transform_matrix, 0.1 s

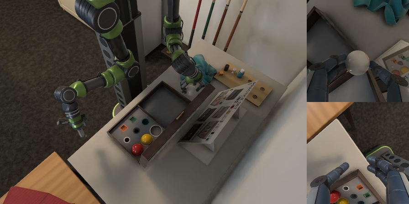R 122 -512 132, 0 0 -100, -87 50 0, 42, tips 0 -30 145, 12 29 146, -12 29 146. L 384 29 142, 0 1 -100, 73 69 1, 50, tips 0 34 145, 12 -33 147, -12 -33 147. Base. Camera 683 -572 1120, -35 36 -86, 74 67 -3
right matrix: -0.497 -0.868 0.000 0.122 -0.868 0.497 -0.004 -0.512 0.003 -0.002 -1.000 0.132; gripper: 0.042; thumb: 0.000 -0.030 0.145; index: 0.012 0.029 0.146; middle: -0.012 0.029 0.146
left matrix: -0.689 0.725 -0.002 0.384 0.725 0.689 0.010 0.029 0.009 0.006 -1.000 0.142; gripper: 0.050; thumb: 0.000 0.034 0.145; index: 0.012 -0.033 0.147; middle: -0.012 -0.033 0.147
base: 0.000 0.000 0.000

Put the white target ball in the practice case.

right matrix: -0.497 -0.868 0.000 0.122 -0.868 0.497 -0.003 -0.512 0.003 -0.002 -1.000 0.132; index: 0.012 0.029 0.147; middle: -0.012 0.029 0.147
left matrix: -0.669 0.743 -0.006 0.373 0.743 0.669 -0.001 -0.047 0.004 -0.005 -1.000 0.142; gripper: 0.035; thumb: 0.000 0.021 0.143; index: 0.012 -0.023 0.145; middle: -0.012 -0.024 0.145
